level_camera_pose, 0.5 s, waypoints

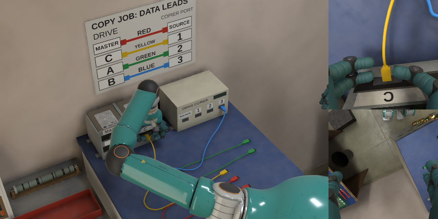R 517 966 1210, 0 100 0, -100 0 -4, 126, tips 0 -75 146, 12 74 147, -12 74 147. L -96 1248 1377, -3 100 8, -96 -1 -29, 25, tips 0 22 129, 12 -20 130, -12 -21 131. Base. Camera 1290, -2 63 78, 100 4 0
R629741553500600500400500496126t500500500i500500500m500500500 L476812594497600508404499471025t500500500i500500500m500500500 B500500500

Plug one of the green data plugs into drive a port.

L497807587500600499400499496027i500499500
